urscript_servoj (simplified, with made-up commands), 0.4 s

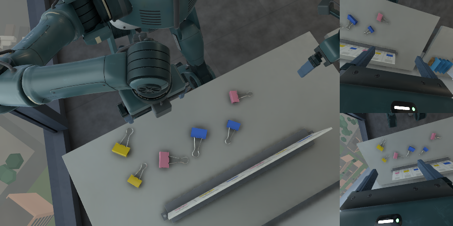R joints 130 40 -91 98 -55 110 -116, 379 -173 392, 0 0 -100, 0 100 0, 110. L joints 135 45 -115 92 -59 98 -138, 453 248 329, 0 0 -100, 0 100 0, 110. Torso joints 332. Base. Camera 541 -227 1003, -21 12 -97, 46 89 1
right: servoj([2.2728, 0.7053, -1.5823, 1.7068, -0.9547, 1.9170, -2.0317])
right: rq_move(0)
left: servoj([2.3500, 0.7790, -2.0026, 1.5972, -1.0364, 1.7089, -2.4042])
left: rq_move(0)
set_torso([0.332])
set_base([0.000, 0.000, 0.0000])

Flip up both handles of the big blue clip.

right: servoj([2.2738, 0.7076, -1.5815, 1.7093, -0.9539, 1.9169, -2.0308])
left: servoj([2.3517, 0.7793, -2.0021, 1.5998, -1.0362, 1.7091, -2.4021])
set_base([0.041, 0.038, 0.0036])
